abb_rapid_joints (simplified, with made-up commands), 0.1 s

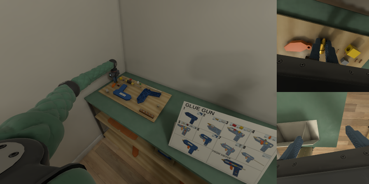R joints 102 81 -89 110 -84 100 -150, 645 -560 1168, 0 0 -100, 0 -100 0, 110. L joints 62 44 -58 53 67 -87 79, 951 594 826, 0 0 -100, 97 -25 0, 14. Torso joints 710. Base. Head 20 40. Camera 143 28 1478, 71 26 -65, 34 -94 0
T_ROB_R: MoveAbsJ [101.5,80.9,-89.2,110.1,-84.2,100.5,-150.2], v10, fine, tool0;
T_ROB_R: g_MoveTo 110.0;
T_ROB_L: MoveAbsJ [62.2,43.7,-58.4,52.5,67.3,-86.6,79.3], v10, fine, tool0;
T_ROB_L: g_MoveTo 14.1;
Set_torso [710.2];
Set_base [0.0,0.0,0.0];
Set_head [19.9,40.1];

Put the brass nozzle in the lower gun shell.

T_ROB_L: MoveAbsJ [62.6,44.1,-58.1,53.2,67.4,-87.4,79.6], v30, fine, tool0;
T_ROB_L: g_MoveTo 10.0;
Set_base [0.1,-0.1,0.0];
